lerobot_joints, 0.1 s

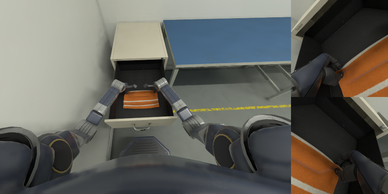R joints 13 27 -42 64 4 -58 28, 560 -109 37, -12 0 -99, 99 0 -12, 3, tips 21 43 122, 27 61 126, 4 60 126, -13 53 121, -27 54 109. L joints 24 30 -55 66 10 -57 29, 560 135 38, -12 0 -99, -99 0 12, 3, tips 17 -43 122, 21 -61 126, 4 -61 126, -13 -54 122, -28 -56 110. Torso joints 503. Base. Head -3 60. Camera 100 -3 759, 49 -3 -87, -5 -100 0
{"right_j1.pos": 13.4, "right_j2.pos": 27.3, "right_j3.pos": -41.9, "right_j4.pos": 64.4, "right_j5.pos": 4.1, "right_j6.pos": -58.3, "right_j7.pos": 28.4, "right_grip.pos": 3, "right_thumb_x.pos": 20.7, "right_thumb_y.pos": 43.0, "right_thumb_z.pos": 122.1, "right_index_x.pos": 26.7, "right_index_y.pos": 61.5, "right_index_z.pos": 126.2, "right_middle_x.pos": 4.0, "right_middle_y.pos": 59.6, "right_middle_z.pos": 125.7, "right_ring_x.pos": -12.6, "right_ring_y.pos": 52.7, "right_ring_z.pos": 121.2, "right_little_x.pos": -27.5, "right_little_y.pos": 54.2, "right_little_z.pos": 109.3, "left_j1.pos": 24.3, "left_j2.pos": 29.8, "left_j3.pos": -55.3, "left_j4.pos": 65.9, "left_j5.pos": 9.8, "left_j6.pos": -57.5, "left_j7.pos": 29.4, "left_grip.pos": 3, "left_thumb_x.pos": 17.1, "left_thumb_y.pos": -43.4, "left_thumb_z.pos": 121.8, "left_index_x.pos": 21.1, "left_index_y.pos": -61.4, "left_index_z.pos": 125.9, "left_middle_x.pos": 4.0, "left_middle_y.pos": -61.4, "left_middle_z.pos": 126.1, "left_ring_x.pos": -13.1, "left_ring_y.pos": -53.8, "left_ring_z.pos": 122.2, "left_little_x.pos": -27.9, "left_little_y.pos": -55.6, "left_little_z.pos": 109.6, "t1.pos": 502.7, "forward.pos": 0.0, "left.pos": 0.0, "turn_left.pos": 0.0, "pan.pos": -2.9, "tilt.pos": 60.2}

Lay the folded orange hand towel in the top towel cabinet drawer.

{"right_j1.pos": 11.5, "right_j2.pos": 30.2, "right_j3.pos": -41.3, "right_j4.pos": 59.3, "right_j5.pos": 6.9, "right_j6.pos": -57.7, "right_j7.pos": 27.9, "right_grip.pos": 0, "right_thumb_x.pos": 19.9, "right_thumb_y.pos": 72.5, "right_thumb_z.pos": 105.7, "right_index_x.pos": 20.1, "right_index_y.pos": 38.5, "right_index_z.pos": 116.2, "right_middle_x.pos": 4.6, "right_middle_y.pos": 47.9, "right_middle_z.pos": 120.1, "right_ring_x.pos": -12.6, "right_ring_y.pos": 52.6, "right_ring_z.pos": 121.2, "right_little_x.pos": -27.4, "right_little_y.pos": 54.1, "right_little_z.pos": 109.3, "left_j1.pos": 21.4, "left_j2.pos": 32.6, "left_j3.pos": -54.4, "left_j4.pos": 60.8, "left_j5.pos": 12.7, "left_j6.pos": -56.9, "left_j7.pos": 29.1, "left_grip.pos": 0, "left_thumb_x.pos": 19.9, "left_thumb_y.pos": -71.5, "left_thumb_z.pos": 106.4, "left_index_x.pos": 20.0, "left_index_y.pos": -39.5, "left_index_z.pos": 116.6, "left_middle_x.pos": 4.7, "left_middle_y.pos": -48.0, "left_middle_z.pos": 120.2, "left_ring_x.pos": -13.0, "left_ring_y.pos": -53.3, "left_ring_z.pos": 122.0, "left_little_x.pos": -27.9, "left_little_y.pos": -54.6, "left_little_z.pos": 109.6, "t1.pos": 502.7, "forward.pos": 0.0, "left.pos": -0.1, "turn_left.pos": 0.0, "pan.pos": -2.9, "tilt.pos": 60.2}
